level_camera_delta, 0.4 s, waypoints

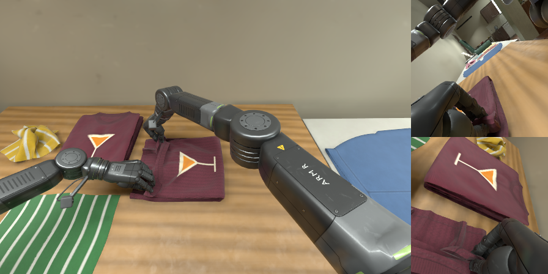R -187 523 447, 14 99 -5, -95 15 29, 0, tips 16 38 126, 23 52 126, 3 51 126, -12 48 122, -28 49 109. L -186 524 239, 47 88 0, -88 47 0, 0, tips 14 -37 124, 22 -53 126, 4 -52 126, -13 -47 122, -28 -48 110. Base. Head 0 46. Camera 1372, 0 75 66, 100 0 0

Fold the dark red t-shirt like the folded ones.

R498503500501500501500t502526489i497485494m501493497r500501500l500500500 L496503500500500500500t503478491i498514494m501507496r500500500l500500500 B500500500
